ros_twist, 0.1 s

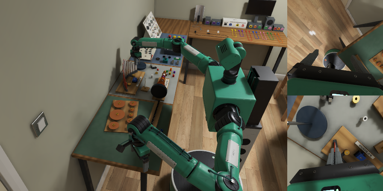R 663 -679 114, 0 1 -100, -68 74 0, 3. L 499 455 285, 0 0 -100, 55 -84 0, 110. Base. Camera 424 1045 1116, 8 -78 -62, -99 -10 1

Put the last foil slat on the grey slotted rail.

right_twist: {linear: {x: 0.004, y: 0.005, z: -0.010}, angular: {x: 0.00, y: 0.00, z: 0.00}}
right_gripper: {position: 0.000}
left_twist: {linear: {x: 0.000, y: 0.000, z: 0.000}, angular: {x: 0.00, y: 0.00, z: 0.00}}
left_gripper: {position: 0.110}
cmd_vel: {linear: {x: 0.000, y: 0.000}, angular: {z: 0.00}}
